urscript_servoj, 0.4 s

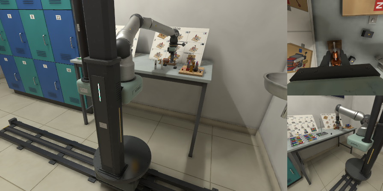R joints -17 67 -61 72 57 72 -137, 663 -150 796, 0 0 -100, -100 -5 0, 32. Torso joints 428. Base. Camera -733 -447 1141, 83 33 -44, 38 -92 2
servoj([-0.2911, 1.1692, -1.0626, 1.2590, 1.0005, 1.2591, -2.3899])
rq_move(182)
set_torso([0.428])
set_base([0.000, 0.000, 0.0000])

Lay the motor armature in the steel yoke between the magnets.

servoj([-0.2887, 1.1662, -1.0574, 1.2644, 1.0062, 1.2541, -2.3962])
rq_move(255)
